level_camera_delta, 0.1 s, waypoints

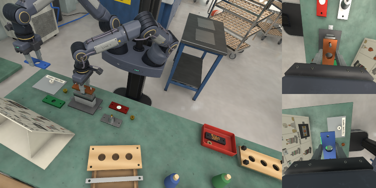R -443 545 657, 0 100 0, 31 0 95, 43. L -199 640 600, 0 100 1, -30 1 -95, 42. Base. Camera 1576, 11 73 68, 99 -16 0

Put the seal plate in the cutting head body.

R500499499500500500490 L500524500499501500490 B501501500
